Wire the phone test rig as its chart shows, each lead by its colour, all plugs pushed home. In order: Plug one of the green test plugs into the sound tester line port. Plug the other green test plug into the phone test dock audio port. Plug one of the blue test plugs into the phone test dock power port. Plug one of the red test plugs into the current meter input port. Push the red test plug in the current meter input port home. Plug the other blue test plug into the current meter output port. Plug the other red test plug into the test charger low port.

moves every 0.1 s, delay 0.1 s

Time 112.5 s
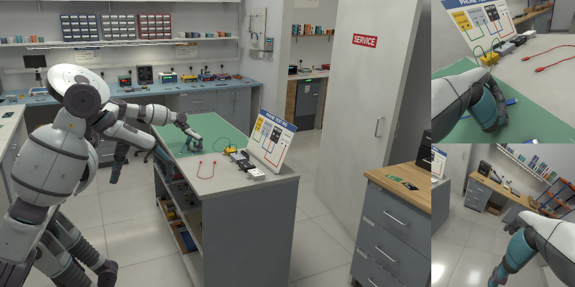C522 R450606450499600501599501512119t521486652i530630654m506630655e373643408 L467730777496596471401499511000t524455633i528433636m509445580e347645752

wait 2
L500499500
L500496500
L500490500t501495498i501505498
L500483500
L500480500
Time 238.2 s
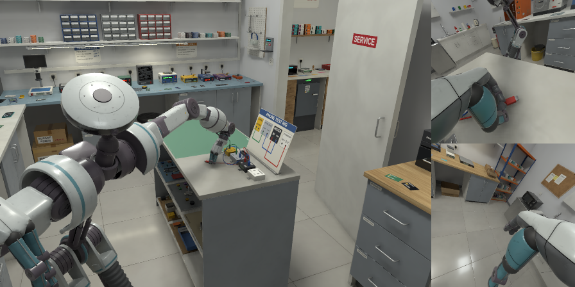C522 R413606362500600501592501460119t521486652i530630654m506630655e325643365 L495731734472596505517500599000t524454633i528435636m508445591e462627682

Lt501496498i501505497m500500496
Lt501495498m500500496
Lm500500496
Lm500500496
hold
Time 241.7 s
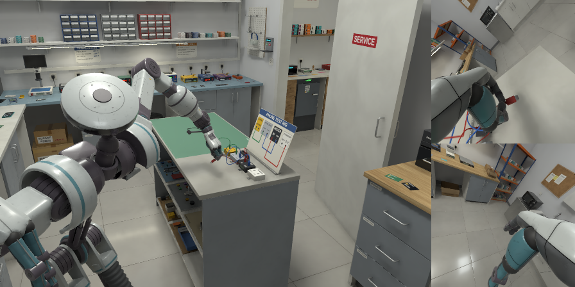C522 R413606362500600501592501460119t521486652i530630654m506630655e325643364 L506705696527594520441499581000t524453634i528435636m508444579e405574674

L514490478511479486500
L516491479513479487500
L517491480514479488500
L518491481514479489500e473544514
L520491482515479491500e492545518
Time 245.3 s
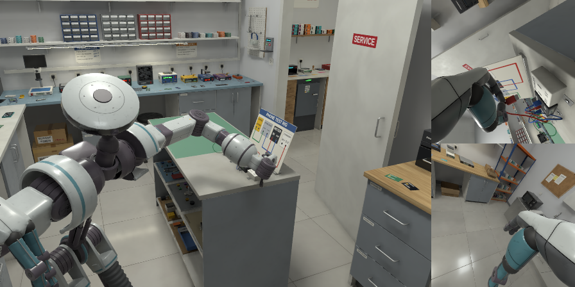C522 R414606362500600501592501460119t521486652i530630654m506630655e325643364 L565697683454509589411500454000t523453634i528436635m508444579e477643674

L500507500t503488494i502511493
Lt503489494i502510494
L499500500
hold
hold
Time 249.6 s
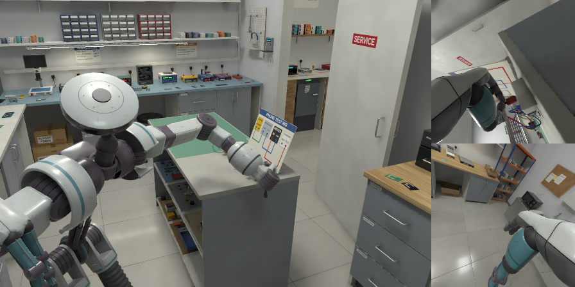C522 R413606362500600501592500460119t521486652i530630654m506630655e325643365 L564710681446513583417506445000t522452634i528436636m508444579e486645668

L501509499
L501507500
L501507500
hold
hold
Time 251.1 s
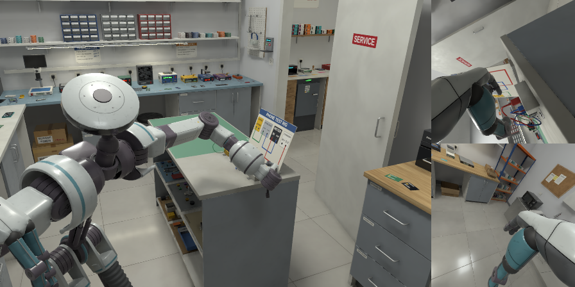C522 R413606362500600501592501460119t521486652i530630654m506630655e325643364 L566709677446514583417505445040t521483646i522400647m508446592e489642666

L502490489499501499500e506485496
L500484484497503499500t501500500e501484500
L499480480496505498500e494483505
L498478480496505498500e494483505
L495479482495505498500e490485508
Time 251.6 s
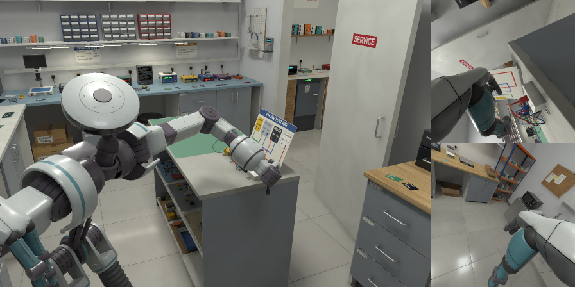C522 R413605362500600501592501460119t521486652i530630654m506630655e325643365 L567700669452520586413505450039t522483645i522401646m508446593e489633666

L492478484494506498500e483492513
L489476485494506498500e478498517
L487476487494506498500e477504517
L486476488494507498500
L485476489493507499500
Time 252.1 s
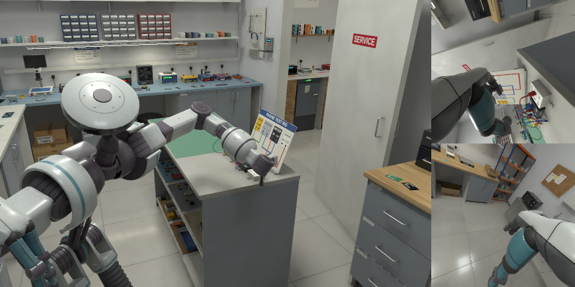C522 R413606362500600501592501460119t521486652i530630654m506630655e325643365 L561687660466533588407503463039t522483645i522401646m508446593e476634675

L482477490493507499500
L480473490493508498500
L473467490490510498500e458528516
L466460491487512498500e449525517
L462457493486514498500e446520515
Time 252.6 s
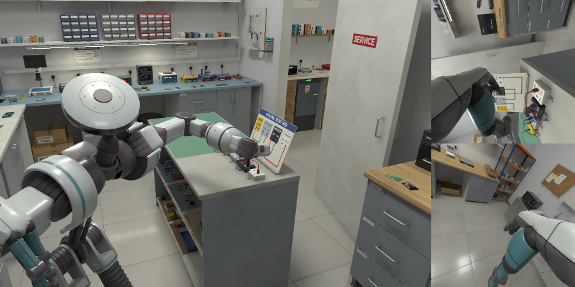C522 R414606362500600501592501460119t521486652i530630654m506630655e325643364 L549673655482549585402501479039t522483645i522401646m508446593e454649684

L464459495485514499500e450518511
L473473497488512500500e461518506
L485484499491509500500e473511503
L495495501495504501500
hold
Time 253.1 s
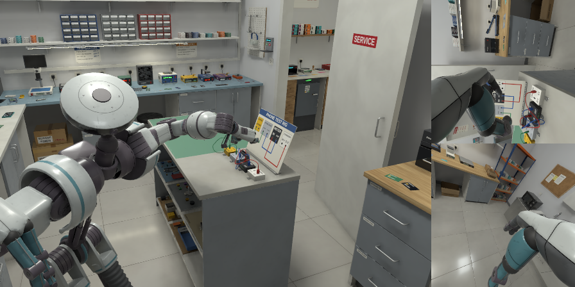C522 R413606362500600501592501460119t521486652i530630654m506630655e325643365 L538660653498564576400500498039t522483645i522401646m508446593e435656688

L501500500
hold
hold
hold
hold
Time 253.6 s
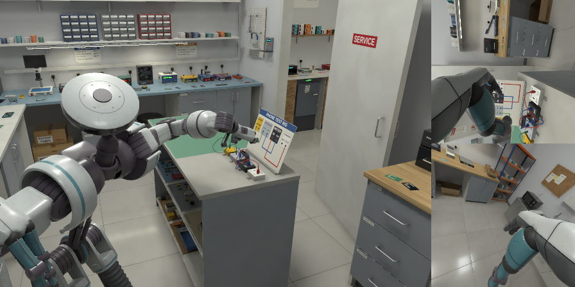C522 R413606362500600501592501460119t521486652i530630654m506630655e325643365 L538660653498564576400499498039t522483645i522401646m508446593e436656688

L499500501
hold
hold
hold
hold
hold
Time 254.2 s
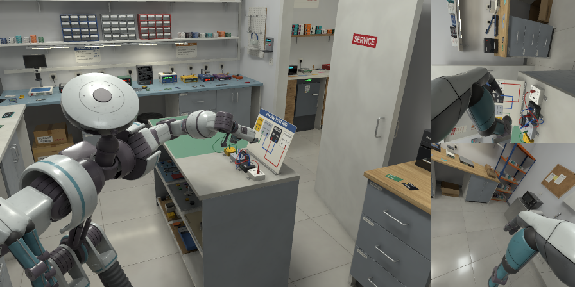C522 R413606362500600501592501460119t521486652i530630654m506630655e325643365 L538660653498564576400499498039t522483645i522401646m508446593e435656688

hold
hold
hold
hold
hold
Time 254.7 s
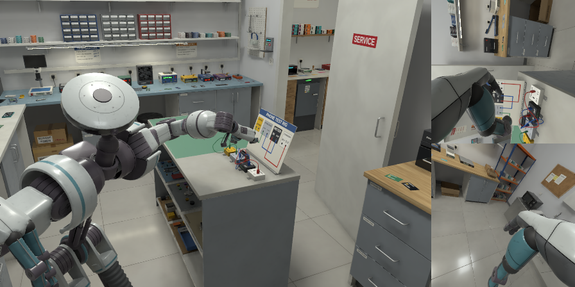C522 R413606362500600501592501460119t521486652i530630654m506630655e325643365 L538660653498564576400499498039t522483645i522401646m508446593e435656688

done
